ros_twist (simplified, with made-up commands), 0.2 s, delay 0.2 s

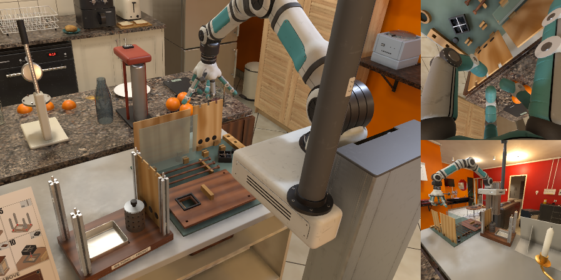R 741 -74 278, 8 -1 -100, 99 -13 8, 28, tips 0 -22 132, 106 -34 136, 13 18 133, -13 18 133, -113 -37 129. Base. Camera -428 679 935, 70 -47 -53, -53 -84 5

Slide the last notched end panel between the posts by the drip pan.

twist: {linear: {x: 0.030, y: -0.036, z: 0.003}, angular: {x: 0.03, y: 0.00, z: 0.10}}
gripper: {position: 0.028}
thumb: {thumb_x: 0.000, thumb_y: 0.000, thumb_z: 0.000}
index: {index_x: 0.000, index_y: 0.000, index_z: 0.000}
middle: {middle_x: 0.000, middle_y: 0.000, middle_z: 0.000}
ring: {ring_x: 0.000, ring_y: 0.000, ring_z: 0.000}
little: {little_x: 0.000, little_y: 0.000, little_z: 0.000}
cmd_vel: {linear: {x: 0.000, y: 0.000}, angular: {z: 0.00}}
